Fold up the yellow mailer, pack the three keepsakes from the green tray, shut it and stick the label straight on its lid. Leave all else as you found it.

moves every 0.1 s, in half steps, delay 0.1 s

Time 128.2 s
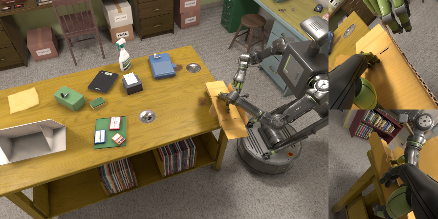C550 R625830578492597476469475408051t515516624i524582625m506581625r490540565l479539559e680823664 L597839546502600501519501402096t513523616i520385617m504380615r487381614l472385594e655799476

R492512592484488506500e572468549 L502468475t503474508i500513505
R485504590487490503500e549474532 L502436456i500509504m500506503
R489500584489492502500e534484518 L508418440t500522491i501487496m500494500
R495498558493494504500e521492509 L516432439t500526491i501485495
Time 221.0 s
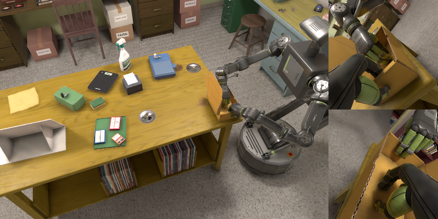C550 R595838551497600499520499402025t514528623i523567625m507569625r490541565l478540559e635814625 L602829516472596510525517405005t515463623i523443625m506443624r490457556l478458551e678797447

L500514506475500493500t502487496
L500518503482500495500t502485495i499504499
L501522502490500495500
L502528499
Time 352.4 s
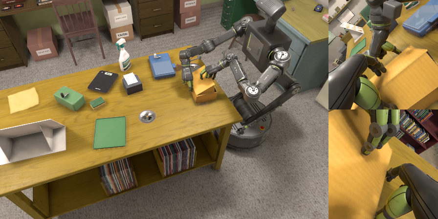C550 R535828585500600500518500402089t513496625i522601626m506598626r490540561l479539555e574799662 L565810584479598497597521512071t515501624i523415626m506415625r490459562l479461557e625782518

Rt502499500r500500501l500500501
Ri501501500r500500502l500500502
Rt502501500i501500500
Rt502502501m500499500
Rt502503501i501498501r500500499l500500499
Rt502501500i501499500
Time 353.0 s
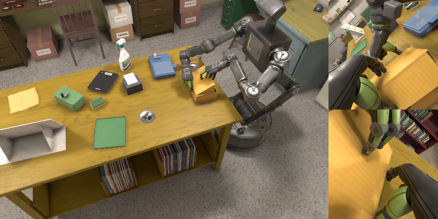C550 R535828585500600500518500402089t513496625i522599626m506599626r490541562l478540556e574799662 L565810584478598497597522512070t515501624i523415626m506415625r490459562l479461557e625782518

Rt502500500i501500500
Rt502502501i501497501
Ri502500500r500501499
hold
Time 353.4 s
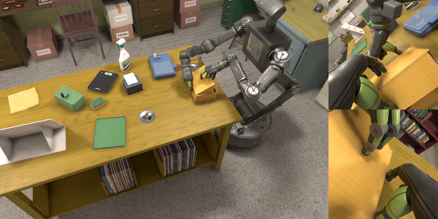C550 R535828585500600500518500402089t514495625i522598627m506599626r490541561l478540555e574799662 L565809584478598497597522512070t515500624i523415626m506415625r490459562l479461557e625782518

Rt501504501i502500500m500499500
Rt501506501i502498500m500497500r500501498l501501498
Rr500501497
Rt501504501m500499500l501501498
Rt501499500i502502499m500501500l500501498
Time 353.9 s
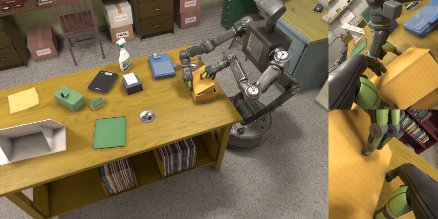C550 R535828585500600499518499402080t515501626i522595627m506596626r490542559l479541553e574799662 L565809584478597497597522512070t516500624i523415626m506415625r490459562l479461557e625782518

Rt500497500i502504499m500502500l500500499
Rt500496499r500499501l500500501
Rt500498500r500499502l500499502
Rt500501500i502503499
Rt500503500i501502499m500499499r499500500
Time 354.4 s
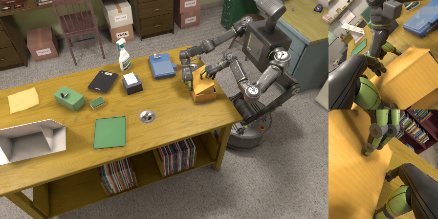C550 R535828585500600500518499402085t515497626i522596627m506598626r490541559l478541553e574799662 L565809584478597497597522512069t516500624i523415626m506415625r490459562l479461557e625782518

Rm500499500r500501499l500501499
Rt500494499i502509498m501503500r500500501l501500500
Ri503510497r500499506l501499505
Ri503511496 L494500500500500497500
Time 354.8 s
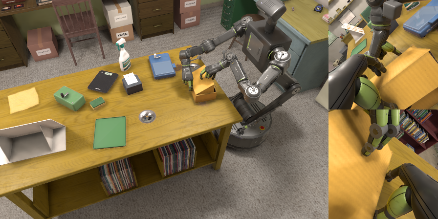C550 R535828585500600500518499402083t515499626i522596627m506598626r490542559l478541554e574799662 L565809584478597497597522512069t516500624i523415626m506415625r490459562l479461557e625782518

Rt501496499i503508497r500499505 L487506498501500486500t500494501i500498500m500498500r500500501l500500501
Ri503508496l500500502 L482508497502500477500t500496500i500496500m500496500r500500502l500500502
Rt501497499i504508496 L479506497503500482500i500496500m500495500
Rt501497499i504508496 L482502495502500490500t499495500i501496500r500500502l500500502
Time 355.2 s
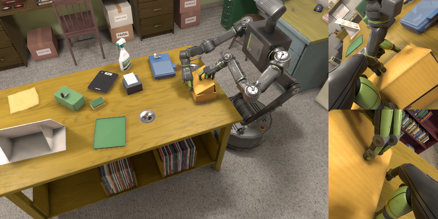C550 R535828585500600500518500402092t514494625i523601626m507601626r490540566l479539559e574799662 L563811584488599498598513512072t516501624i523414626m506414625r490459563l479461557e623782519

Ri504509495 Lt499492501i501494500
Rt502495499i504510495 L495502497t499490501i501493500
Rt503495499 Lt499489501i501492500r500501501
Rt503495499i503508496 Lt500493501i500502500m500501500
